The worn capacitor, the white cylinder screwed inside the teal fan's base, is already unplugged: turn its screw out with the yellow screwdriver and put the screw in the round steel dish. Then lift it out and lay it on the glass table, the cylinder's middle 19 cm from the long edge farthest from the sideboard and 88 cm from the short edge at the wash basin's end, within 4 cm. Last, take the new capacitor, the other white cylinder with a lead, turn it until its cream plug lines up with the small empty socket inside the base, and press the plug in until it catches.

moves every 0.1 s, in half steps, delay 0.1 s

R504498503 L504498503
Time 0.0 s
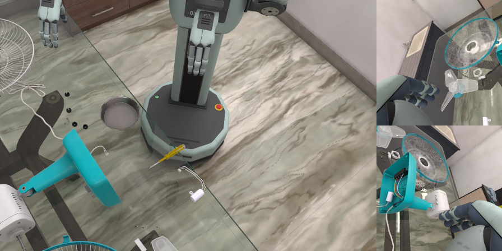C559 R428682430501600501486501401081t513490603i518589604m503590605r489590602e486613466 L523653390500600499513501599080t513510603i518411604m503411605r489410602e578613455

R504504503 L504504503
R503516501e499518498 L504516503e499518498
R503532501e499536498 L503532501e497536499
R503544501e499546498 L503546501e498546496
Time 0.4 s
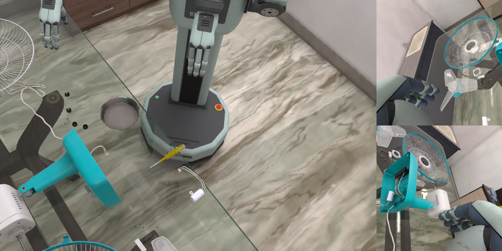C559 R428685430501600501486501401081t513490603i518589604m503590605r489590602e486614466 L523655390500600500513500599080t513510603i518411604m503411605r489410602e579614455

R501550502e497546495 L501552502e502546495
R502546504e498544496 L504548503e503544496
R502542504e499544498 L504542503e501544497
R504540503e499544498 L504540503e499544498
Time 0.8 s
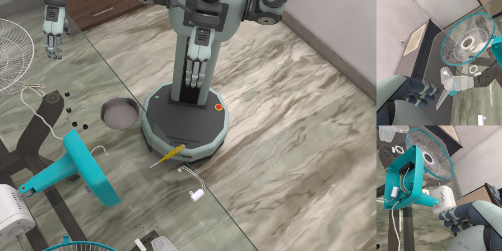C559 R428695430501600501486501401081t513490603i518589604m503590605r489590602e486624466 L523666390500600500513500599080t513510603i518411604m503411605r489410602e579624454

R504538503e499542498 L502538504e497542499
R503536501e500540500 L502538504e497542499
R503526501e502538504 L504526503e493540504
Re502524504 L504512503e493526504
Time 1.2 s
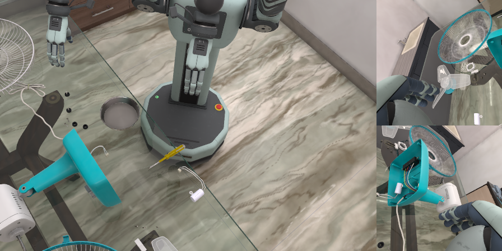C559 R428704430501600501486501401081t513490603i518589604m503590605r489590602e486632466 L523675390500600500513500599080t513510603i518411604m503411605r489410602e579633454

hold
hold
hold
hold
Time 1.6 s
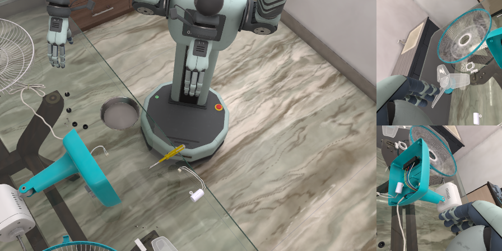C559 R428704430501600501486501401081t513490603i518589604m503590605r489590602e486635467 L523675390500600499513501599080t513510603i518411604m503411605r489410602e578636455

hold
Ri499500500m500494500r500499500
Ri497500500m500472495r500483501
Ri496500500m501453477r501456489
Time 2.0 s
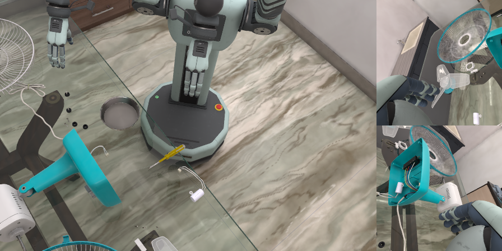C559 R428705430501600501486501401081t513490603i518589604m503588605r489590602e486635466 L523675390500600500513500599080t513510603i518411604m503411605r489410602e578636455

Ri496500500m502457464r502447464
Rm502476467r502464455
Rr501488466
Rm500498492
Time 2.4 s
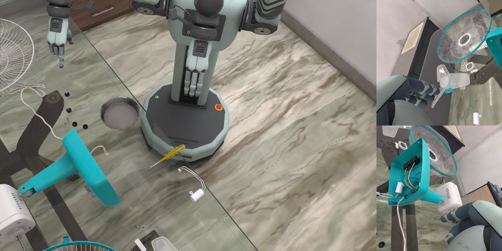C559 R428705430501600501486501401061t513490603i513589604m505537569r491533564e486635467 L523675390500600500513500599080t513510603i518411604m503411605r489410602e578636455

Rm500499495r500500495
Rm500500496
R503500501
R502506495501500502500
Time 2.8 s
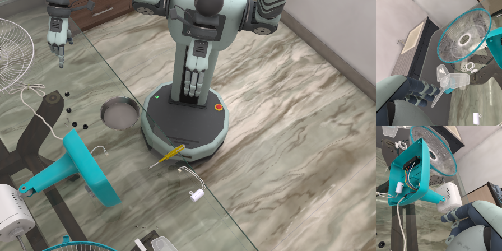C559 R428705430501600501486501401061t513489603i513589604m505536563r491534556e486635467 L523675390500600500513500599080t513510603i518411604m503411605r489410602e578636455

R503514487e498504492
R504522480504498503500e498504492
R505528475504498504500e497506490
R506536468505496506500e499508485
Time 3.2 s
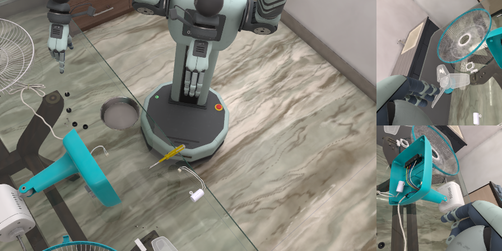C559 R428708427499600503487503401061t513489603i513589604m505537562r491533555e486636465 L523675390500600500513500599080t513510603i518411604m503411605r489410602e578636455

R510544462505496506500e499510480
R513552458508496507500e498512479
R518558455509494509500e500514478
R525564452508492512500e502516477
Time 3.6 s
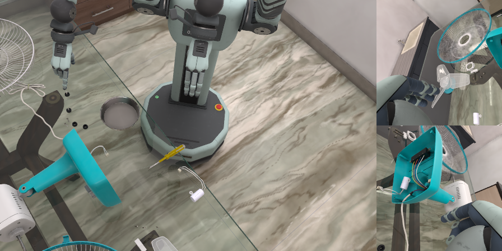C559 R430719418495599508490508401061t513489603i513589604m505537562r491533555e486638462 L523675390500600500513500599080t513510603i518411604m503411605r489410602e578636455

R531568449506490513500e503518474
R539572449507488514500e502518472
R547574450508486516500e504518471
R556572452506484517500e505520473
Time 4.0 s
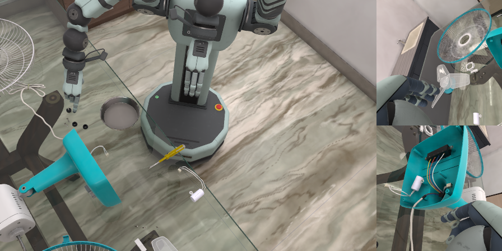C559 R436734407484598514497514401061t513489603i513589604m505537562r491533555e486641457 L523675390500600499513500599080t513510603i518411604m503411605r489410602e578636455

R564572453504482518500e506522472
R574568456502480517500e507522474
R581562460500480518500e507522474
R590558464498478519500e508524476
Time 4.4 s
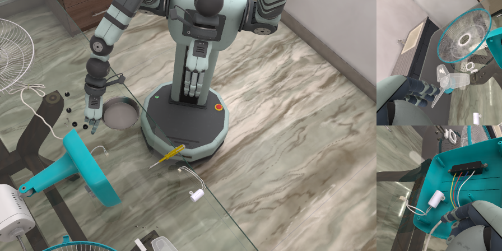C559 R449749397470594514509517402061t513489603i513589604m505537562r491533555e488645451 L523675390500600500513500599080t513510603i518411604m503411605r489410602e578636455

R596550468497474517500e508524476
R601542474495474516500e509524478
R603532478493474517500e509522478
R607522482492474515500e510522479
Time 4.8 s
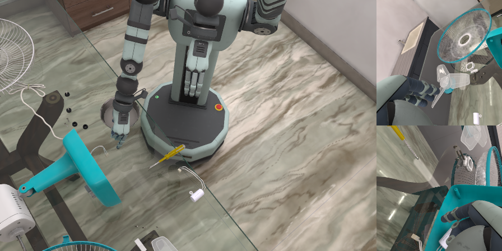C559 R468760390456590505525517405061t513489603i513589604m505537562r491533555e490650447 L523675390500600500513500599080t513510603i518411604m503411605r489410602e578636455

R606512485488474512500e509520482
R603504491487474511500e508520485
R600494495487476509500e506518486
R595488498487478509500e506516486
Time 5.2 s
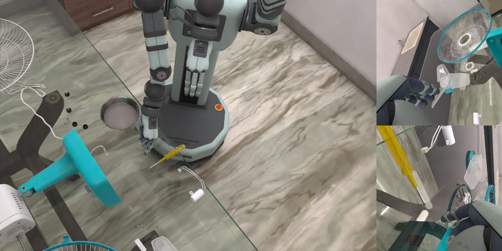C559 R488762387449586491540513409061t513489603i513589604m505537562r491533555e492654443 L523675390500600500513500599080t513510603i518411604m503411605r489410602e578636455

R589482500486480507500e505514488
R580478503487480504500e504514491
R572476505487482504500e503510492
R561476505488486504500e504510491
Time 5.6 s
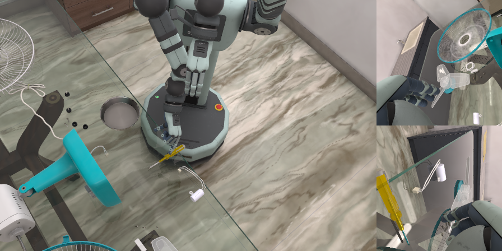C559 R508758385448581472554506416061t513489603i513589604m505537562r491533555e493656441 L523675390500600500513500599080t513510603i518411604m503411605r489410602e578636455

R552476505490488503500e504508494
R543478505492490502500e502508495
R531482505494494501500e500506496
R521486503494496501500e500506496
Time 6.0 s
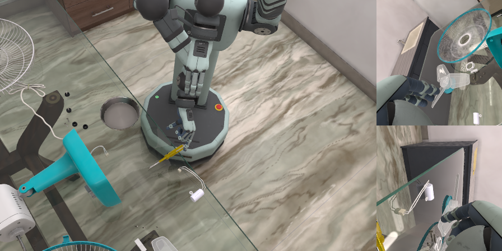C559 R519753386449577462561502421061t513489603i513589604m505537562r491533555e494658440 L523675390500600500513500599080t513510603i518411604m503411605r489410602e578636455

R513492503
hold
R501498502
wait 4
R500498504
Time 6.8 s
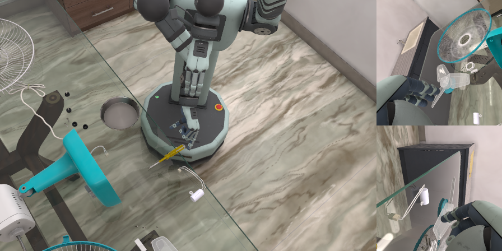C559 R521752386449576460562500422061t513489603i513589604m505537562r491533555e495658440 L523675390500600500513500599080t513510603i518411604m503411605r489410602e578636455

hold
hold
hold
R493518499t500503501i500492501
R484542495t500507501i500489501
